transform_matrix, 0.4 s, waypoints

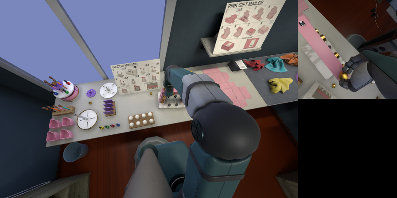R 132 551 279, -2 60 -80, 2 -80 -60, 24, tips 14 28 124, 25 66 125, 6 69 124. Base. Head 80 67. Camera -50 231 913, 7 38 -92, 99 -17 0
matrix: 1.000 0.023 -0.017 0.132 0.028 -0.797 0.604 0.551 0.000 -0.604 -0.797 0.279; gripper: 0.024; thumb: 0.014 0.028 0.124; index: 0.025 0.066 0.125; middle: 0.006 0.069 0.124
base: 0.000 0.000 0.000
head: 1.398 1.169

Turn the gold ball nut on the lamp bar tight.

matrix: 0.996 0.071 -0.055 0.132 0.090 -0.798 0.595 0.551 -0.001 -0.598 -0.802 0.280; gripper: 0.038; thumb: 0.015 0.021 0.125; index: 0.023 0.075 0.125; middle: 0.006 0.072 0.125
head: 1.397 1.169
